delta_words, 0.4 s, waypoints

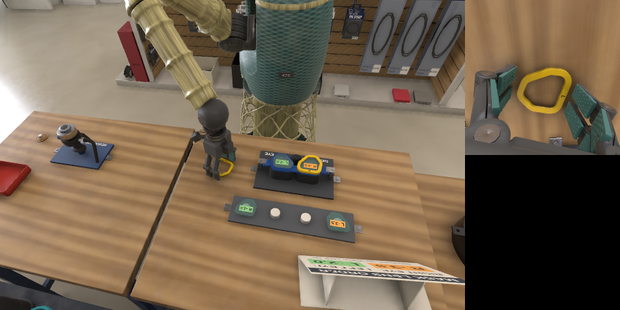R -84 739 594, 0 100 1, 54 -1 84, 84. Camera 758, -5 76 65, 100 6 0

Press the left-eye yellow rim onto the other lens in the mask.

R right 0 close 25
